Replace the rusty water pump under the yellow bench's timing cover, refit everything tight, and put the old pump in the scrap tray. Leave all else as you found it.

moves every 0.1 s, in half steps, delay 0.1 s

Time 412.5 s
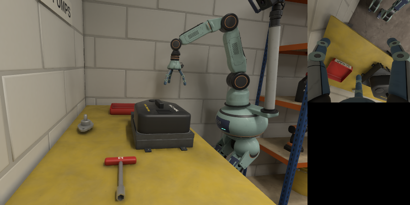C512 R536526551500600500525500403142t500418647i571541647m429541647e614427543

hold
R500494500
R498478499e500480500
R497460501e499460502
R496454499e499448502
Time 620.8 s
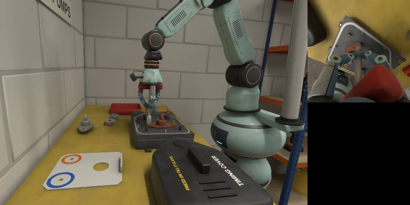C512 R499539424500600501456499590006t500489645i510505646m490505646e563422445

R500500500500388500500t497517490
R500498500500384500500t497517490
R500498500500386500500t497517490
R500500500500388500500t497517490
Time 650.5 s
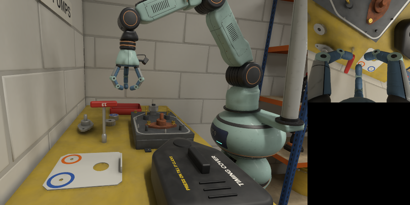C512 R477524418500600501520501402030t500475633i519511633m481511632e553429442

R554500513500508500500
R556500514500508500500
R555504516499510497500
R551510513499510497500
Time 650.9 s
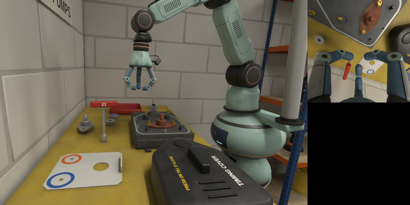C512 R491524422500600501513501401028t500478633i519511633m481511632e564422445

R545522512500510500500
R536534510500510500500
R523546506501510498500
R511554502501510498500
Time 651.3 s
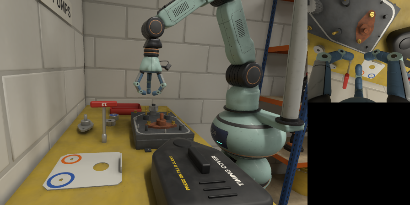C512 R498530424500600501506501400028t500478633i519511633m481511632e568420446

R502556501500510500500
R500556500500508500500
R500556500500508500500
R500556500500508500500
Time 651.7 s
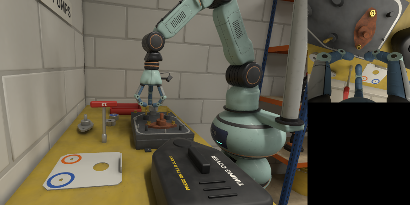C512 R499544424500600501499501400028t500478633i519511633m481511632e561424444

R500552500500508500500
R500546500499506502500
R500538500499506502500
R500532500
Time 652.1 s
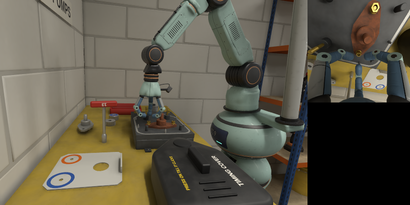C512 R499553424500600501494501400028t500478633i519511633m481511632e556427443

R498524499500502500500
R500518500
R500516500
R500512500
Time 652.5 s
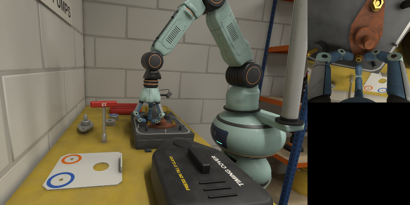C512 R499559424500600501492501400028t500478633i519511633m481511632e552430441

R500506500
R500502500
hold
hold
R499502502500496500500t500505500i496497500m504498500
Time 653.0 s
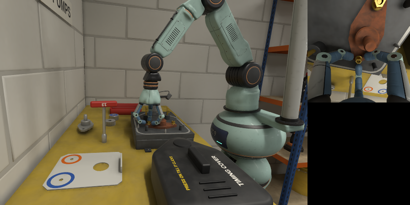C512 R499559424500600501492501400028t500478633i519511633m481511632e552430441

R499502502500492500500
Ri496497500m504498500
Rt500504500i495498500m504498500
Rt500504500i495498500m504498500
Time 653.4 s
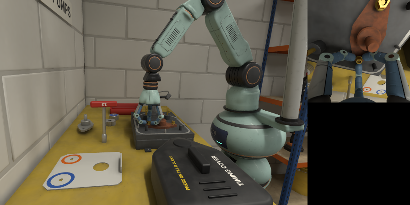C512 R499560424500600501496501400018t500483633i515508633m485509632e552430441

Rt500504500i495498500m504498500
Rt500504500i496497500m504498500
Rt500505499i500500499m504497500
Rt500500499i498499498m501499499
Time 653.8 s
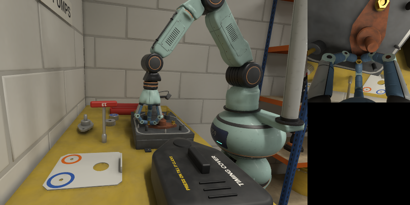C512 R499560424500600501496501400011t500487634i512507634m488507633e552430441

R500500500t500505495i492495493m507496494
R500482500t500508493i486492489m512493489
R500458500500506500500t500509494i486492490m513493490
R500424500500516500500
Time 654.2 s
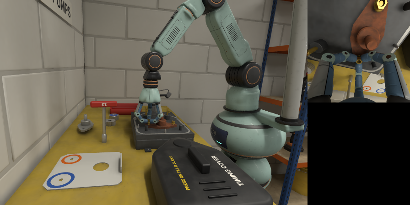C512 R499555424500600501494501400011t500487632i512507633m488507632e554428442

R497400508500526500500i487493491m512493491
R484406538500534500500
R467430572498540499500
R454460602498540499500
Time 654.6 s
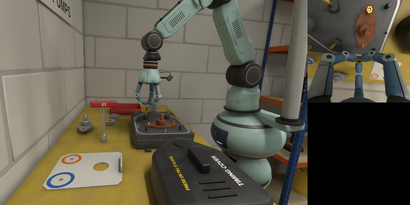C512 R495536432500600500470500405011t500487633i512507633m488507632e563422448

R448488617501536498500
R447506619503534499500
R449520613502536501500
R462560583502538501500
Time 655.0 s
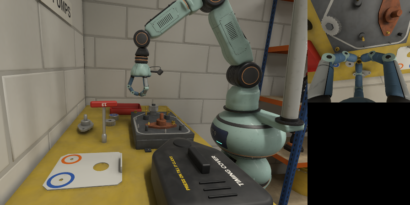C512 R484536457501600500445500417011t500487633i512507633m488507632e556425456

R479598549502538501500
R489608519502534501500
R497598505502526501500
R500570500502516501500
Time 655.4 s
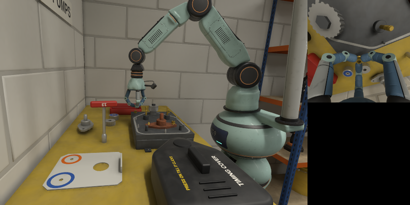C512 R481557464501600500426501433011t500487633i512507633m488507632e544435459

R501540498
R501518498
hold
Rm512493490
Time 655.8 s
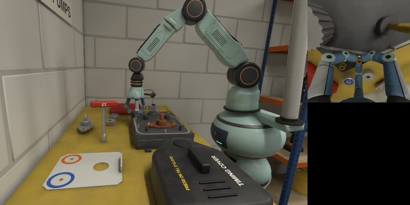C512 R481563464500600501424501435011t500487633i512507633m488507632e541438459

hold
Rt500507496i490495494m509494493
Rt500502499i496498498m503498498
Rt500499500i501500500m499501500
Rt500497500i503502500m497502500
Rt500494500i505503500m495503500
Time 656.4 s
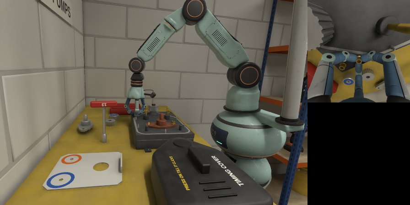C512 R481563464500600501424501435011t500487633i512507633m488507632e541438459

Rt500490500i508505500m493504500
Rt500493500i506503500
Rt500497500
hold
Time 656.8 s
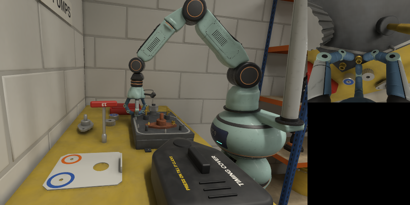C512 R481563464500600501424501435028t500478633i519511633m482511632e541438459

hold
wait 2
R500482500
R500458500500502500500
R500426500500504500500
